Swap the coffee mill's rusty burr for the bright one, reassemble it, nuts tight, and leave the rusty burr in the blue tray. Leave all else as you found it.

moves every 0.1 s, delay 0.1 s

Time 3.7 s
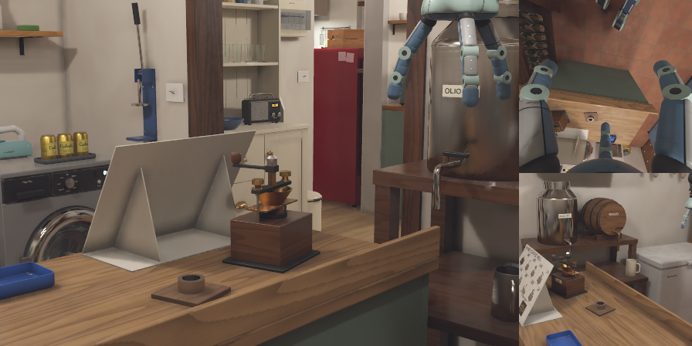C510 R557513477499600500411499455142t500418647i571541647m429541647e617445409

B570501501
B572501501
B572501501
B570501501
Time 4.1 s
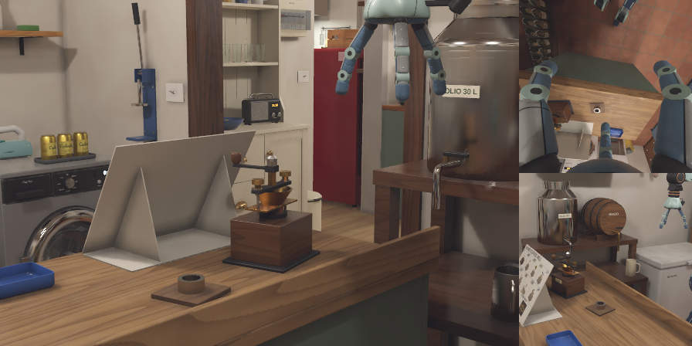C510 R542513504500600500411499454142t500418647i571541647m429541647e603445437

B568500500
B566500500
B562501501
B558501501
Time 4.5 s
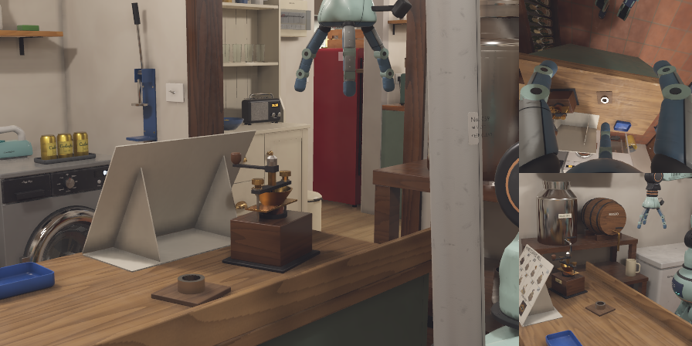C510 R529513531500600499411499454142t500418647i571541647m429541647e589445464

B553501501
B548500500
B542500500
B536500501
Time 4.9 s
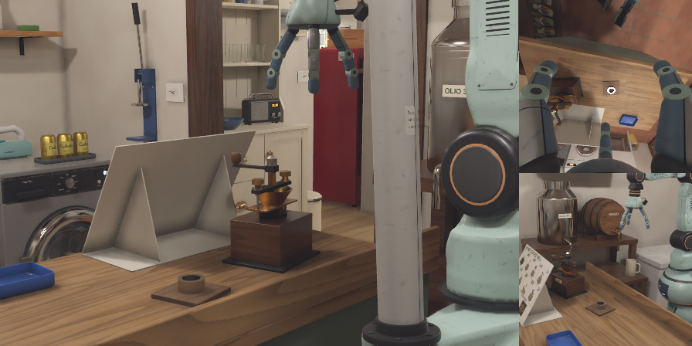C510 R518513551500600499411499454142t500418647i571541647m429541647e578445485

B528501501
B521500500
B514500500
B507500500
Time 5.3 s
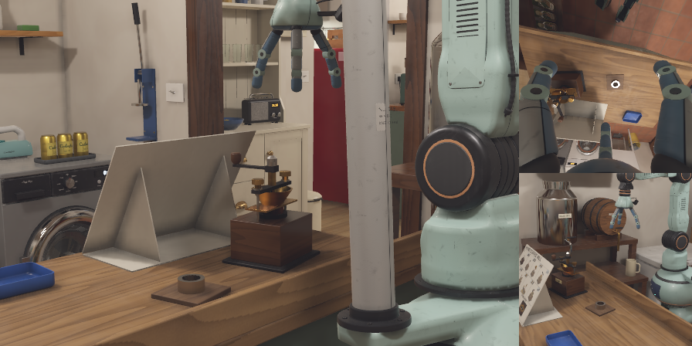C510 R512513561500600499411499454142t500418647i571541647m429541647e572445496

hold
hold
hold
hold
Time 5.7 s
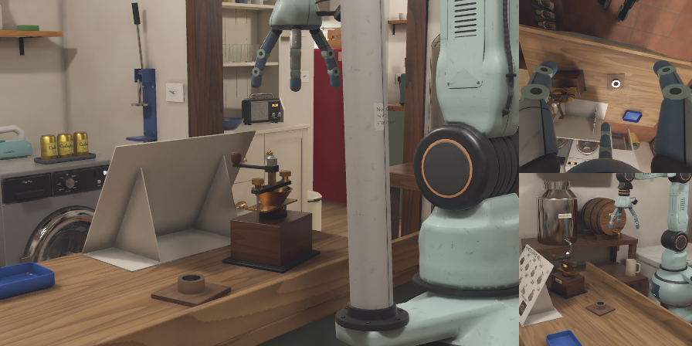C510 R512513561500600499411499454142t500418647i571541647m429541647e571445498

hold
hold
hold
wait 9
R499503508500508500500t500502500i498499500m502499500
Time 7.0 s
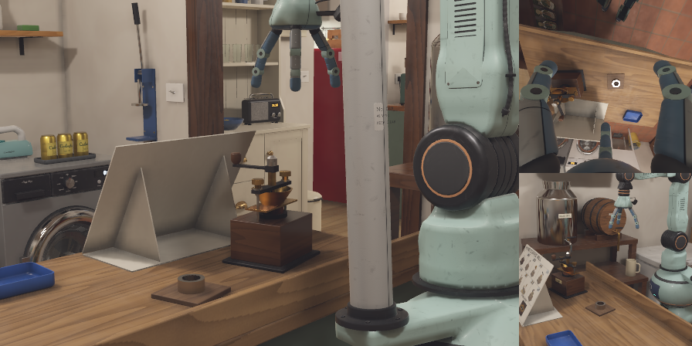C510 R512513562500600499411499454142t500418647i571541647m429541647e571445498

R498507518500517500500t500512500i490494500m510494500
R496512530500528500500i490494500m510494500
R495515539500537500500t500510499i491495499m509495499
R495517545500543500500t500506499i491495499m509495499
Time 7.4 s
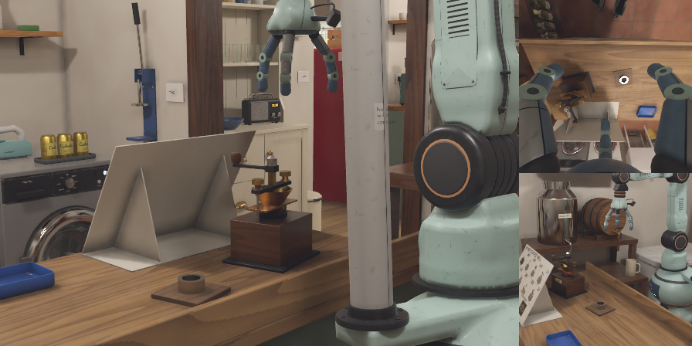C510 R511516569500600499403499477127t500428647i562536647m438536647e566446503

R495519548501547500500t500505500i490495500m510495500
R495519549501548500500t500505500i489494500m511494500
R495519549501547500500t500507500i489494500m511494500
R494519549501547500500t500508500i490494500m510494500
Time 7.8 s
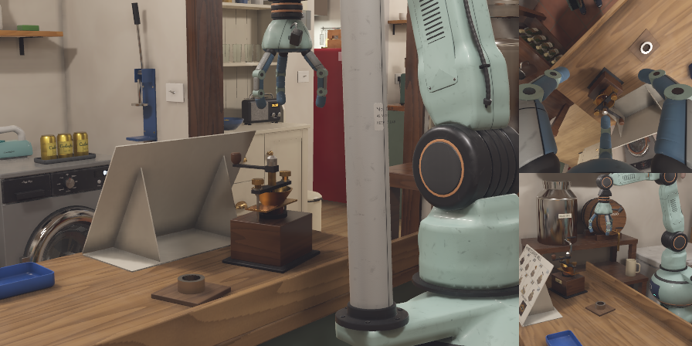C510 R509524589500600499411500545105t500436646i550529647m450529647e556449518

R494519549501548500500t500509500i490494500m510494500
R494519549502548500500t500509500i490494500m510494500
R494519549502548500500t500509500i490494500m510494500
R494519549501548500500t500508500i490494500m510494500
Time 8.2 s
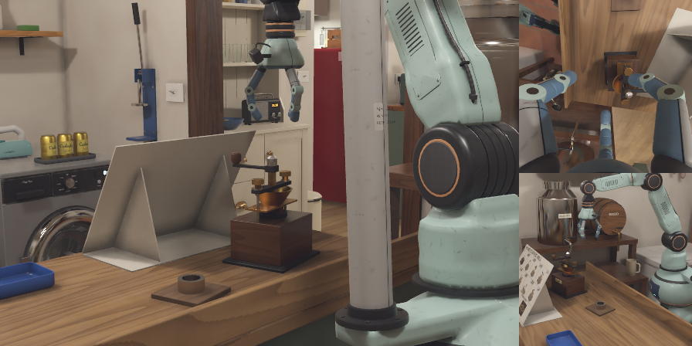C510 R506532611500600499462501593078t500447646i538522647m462522647e548458536

R495519547501546501500t500512500i490494500m510494500
R495517540502538501500t500512500i496497500m504497500
R496514530502530500500t500512500i496497500m504497500
R497514518501518500500t500512500i497498500m503498500
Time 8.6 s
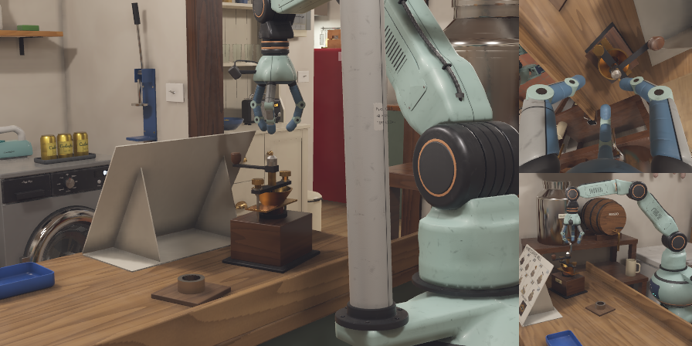C510 R504540631500600499527501596052t500460647i527516647m473516647e542471553

R499514507501507500500t500506498i488494496m512494496
R500508501t500503500i498500500m501500500
Rt500508498i490495497m510495497
R499500500t500517494i483490491m518490491
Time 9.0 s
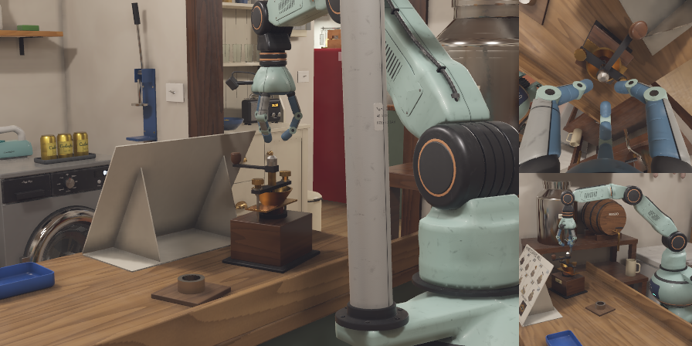C510 R503545635500600500544500590035t500471646i520512645m480512645e541476557

Rt500499501i504502501m496502501
Rt500493503i511506504m489506504
hold
R500504499
